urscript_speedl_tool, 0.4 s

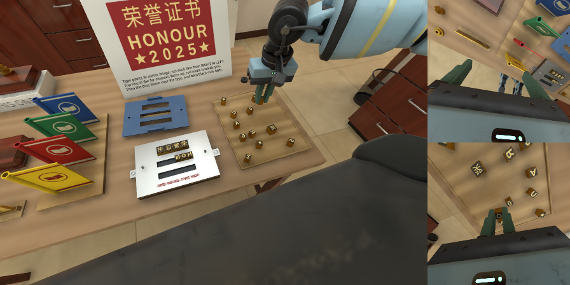R 147 358 382, 0 100 1, -99 0 -11, 15. L -437 194 105, 0 100 0, 85 0 53, 110. Base. Head -20 58. Camera 427, 0 85 53, 100 0 0

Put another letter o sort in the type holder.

speedl(in_tool([0.121, 0.208, -0.008, 0.01, -0.01, 1.04]), a=5) # right
rq_move(231) # right
speedl(in_tool([0.000, 0.000, 0.000, 0.00, 0.00, 0.00]), a=5) # left
rq_move(0) # left
set_base([0.000, 0.000, 0.000])
set_head([0.00, 0.00])
